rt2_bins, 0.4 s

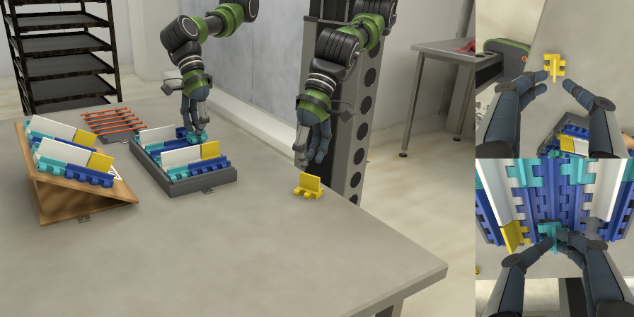R 493 34 89, 0 0 -100, -12 -99 0, 2, tips 0 -10 144, 12 10 146, -12 9 146. L 403 336 91, 0 -1 -100, 98 18 0, 23, tips 0 21 145, 12 -19 147, -12 -19 146. Base. Camera 1066 879 482, -58 -69 -42, -77 64 1

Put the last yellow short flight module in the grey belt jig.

0 128 128 128 128 128 128 255 128 128 128 128 128 128 128 127 127 128 128 122 128 128 128 208 128 128 128 128 128 128 128 128 128 128 128 128
